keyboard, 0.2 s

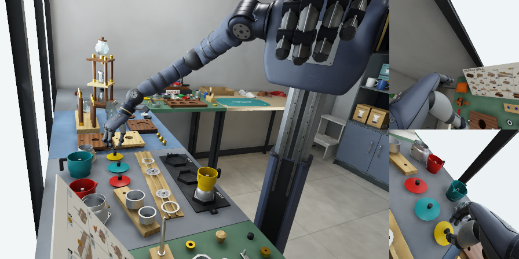R -284 474 990, 1 100 -1, -67 0 -74, 24, tips 15 28 125, 23 66 126, 6 66 125, -10 40 66, -21 39 60. L 118 1 300, 0 100 0, 50 0 87, 96, tips 15 12 123, 21 -106 124, 4 -106 125, -13 -107 122, -28 -104 102. Base. Camera 538, 4 35 94, 99 -11 0

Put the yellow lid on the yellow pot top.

R> a2 f3 w1 x1
